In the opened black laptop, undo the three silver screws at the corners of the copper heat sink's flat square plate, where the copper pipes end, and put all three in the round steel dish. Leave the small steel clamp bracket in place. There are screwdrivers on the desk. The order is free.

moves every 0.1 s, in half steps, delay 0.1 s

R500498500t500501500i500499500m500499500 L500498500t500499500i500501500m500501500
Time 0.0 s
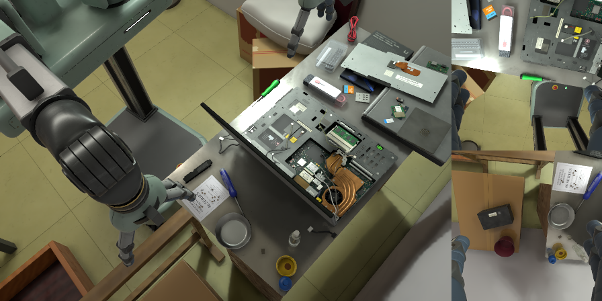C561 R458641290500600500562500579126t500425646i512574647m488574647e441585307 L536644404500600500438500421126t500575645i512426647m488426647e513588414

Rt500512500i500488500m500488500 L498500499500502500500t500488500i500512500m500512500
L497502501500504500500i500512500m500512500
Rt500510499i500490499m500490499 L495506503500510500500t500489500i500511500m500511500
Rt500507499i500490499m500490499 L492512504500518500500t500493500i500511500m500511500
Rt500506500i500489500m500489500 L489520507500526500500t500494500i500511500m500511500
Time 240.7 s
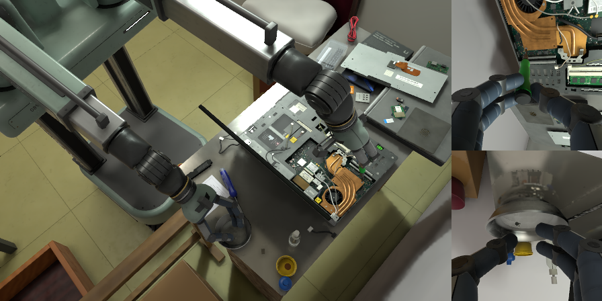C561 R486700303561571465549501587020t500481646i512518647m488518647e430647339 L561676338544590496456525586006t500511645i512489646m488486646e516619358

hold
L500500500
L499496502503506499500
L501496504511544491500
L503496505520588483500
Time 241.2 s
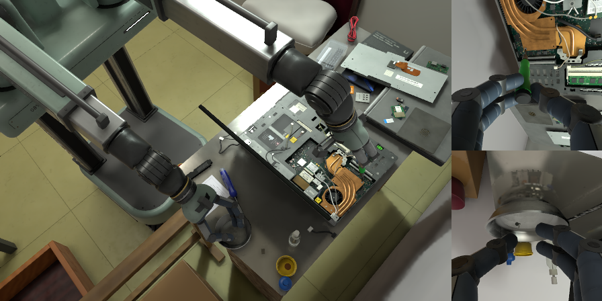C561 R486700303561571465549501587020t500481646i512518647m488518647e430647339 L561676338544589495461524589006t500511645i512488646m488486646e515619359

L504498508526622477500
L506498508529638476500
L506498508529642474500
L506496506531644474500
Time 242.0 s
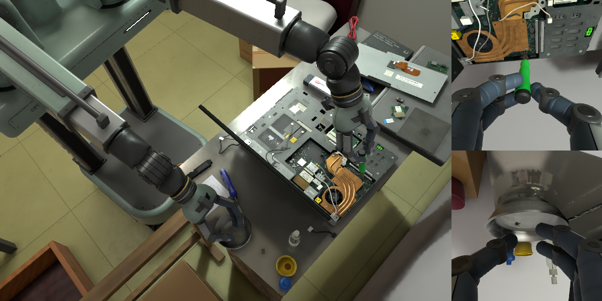C561 R486700303561571465549501587020t500481646i512518647m488518647e430647339 L562675339528587460591489539006t500511645i512488646m488486646e524620378

L505500497519600481500
L503504497509548490500
L500506500494476504500
L496508501482416515500
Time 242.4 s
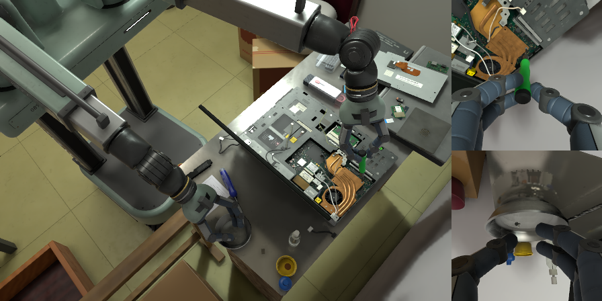C561 R486700303561571465549501587020t500481646i512518647m488518647e430647339 L563675339518588457598480502006t500511645i512488646m488486646e531620378

L494508500474376521500
L492508499469360524500
L490508497469354524500
L493508496467354523500
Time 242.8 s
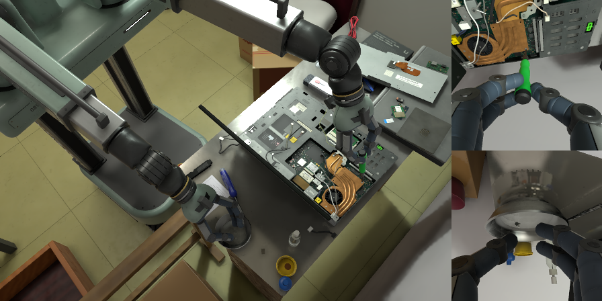C561 R486700304561571465549501587020t500481646i512518647m488518647e430647339 L562676339536586464573497568006t500511645i512489646m488486646e520621376

L492506493469354524500
L494506492467354523500
L496506492469352524500
L499504491470358522500
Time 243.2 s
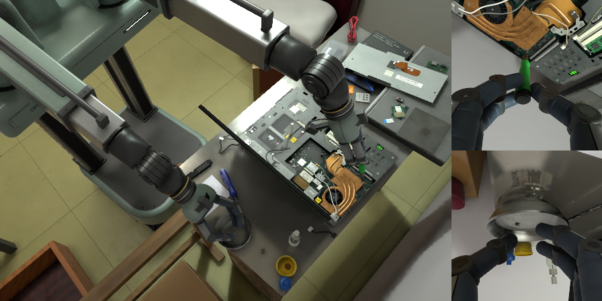C561 R486700303561571465549501587020t500481646i512518647m488518647e430647339 L561676339546587484500518598006t500511645i512489646m488486646e514621365

L500500494478396516500
L499496497489450507500
L501496503506522496500
L502498507519582485500
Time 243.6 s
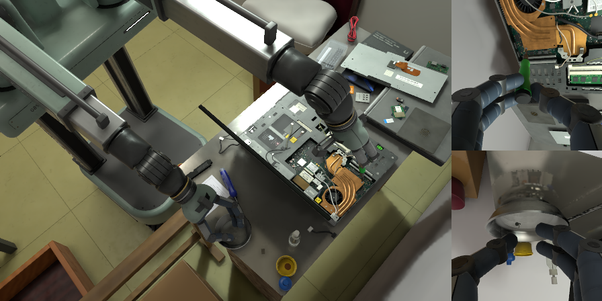C561 R486700303561571465549501587020t500481646i512518647m488518647e430647339 L561676338545589494462525589006t500511645i512488646m488486646e515619359

L503498509526622477500
L503498509529638476500
L506496506529642474500t500485493i500510496
L507496504531644474500
